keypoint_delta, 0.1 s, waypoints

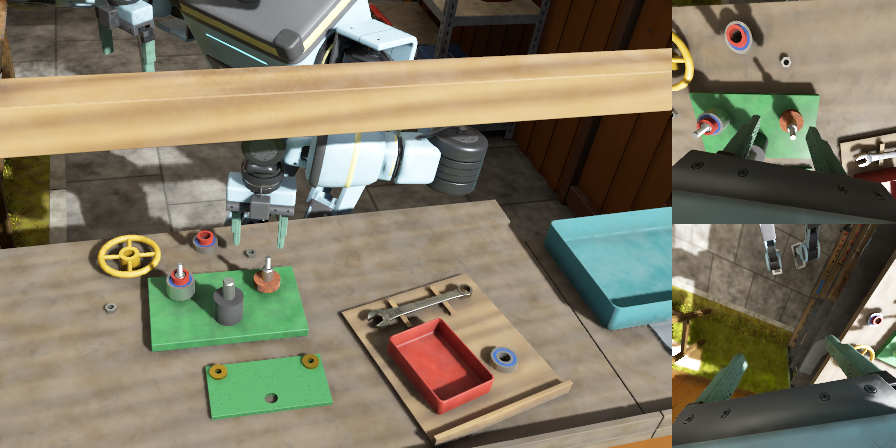R -334 725 1350, 0 100 0, 78 0 -63, 110. L -51 863 1006, -1 100 0, 100 1 1, 64. Base. Camera 1848, 6 63 77, 100 -10 0

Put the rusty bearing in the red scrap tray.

R501500500498499499498500499 L519502483501499497501500496 B501500500
